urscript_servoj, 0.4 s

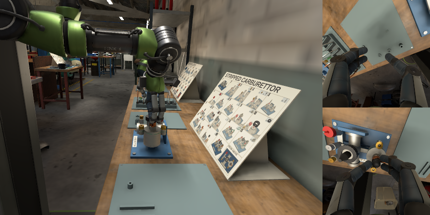R joints -16 -2 92 40 -92 87, 412 -56 123, 1 0 -100, 33 -95 1, 18, tips 0 -18 145, 12 17 147, -12 17 147. L joints 5 -8 104 20 -113 51, 397 238 145, 15 18 -97, -62 -75 -24, 40, tips 0 29 146, 12 -28 146, -12 -28 146. Torso joints 826. Base. Camera 388 -641 331, 8 96 -28, 100 -7 6
servoj([-0.2728, -0.0426, 1.6135, 0.6907, -1.5981, 1.5170]) # right
rq_move(218) # right
set_thumb([0.000, -0.018, 0.145]) # right
set_index([0.012, 0.017, 0.147]) # right
set_middle([-0.012, 0.017, 0.147]) # right
servoj([0.0905, -0.1467, 1.8107, 0.3516, -1.9744, 0.8830]) # left
rq_move(174) # left
set_thumb([0.000, 0.029, 0.146]) # left
set_index([0.012, -0.028, 0.146]) # left
set_middle([-0.012, -0.028, 0.146]) # left
set_torso([0.826])
set_base([0.000, 0.000, 0.0000])

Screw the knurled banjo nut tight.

servoj([-0.3073, 0.0625, 1.4935, 0.5944, -1.9328, 1.0659]) # right
rq_move(226) # right
set_thumb([0.000, -0.019, 0.146]) # right
set_index([0.012, 0.012, 0.147]) # right
set_middle([-0.012, 0.012, 0.147]) # right
servoj([0.0905, -0.1488, 1.8135, 0.3517, -1.9745, 0.8831]) # left
set_thumb([0.000, 0.030, 0.146]) # left
set_index([0.012, -0.027, 0.146]) # left
